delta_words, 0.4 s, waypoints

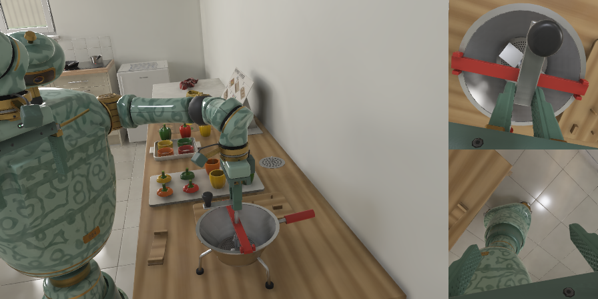R -341 268 514, 0 100 0, -45 0 -89, 110. L 1 449 707, -1 100 0, -20 -1 98, 21. Base. Camera 1521, -2 40 91, 100 6 0

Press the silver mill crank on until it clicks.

R right 0 L down 25 tipaway 0 close 21 B500500500
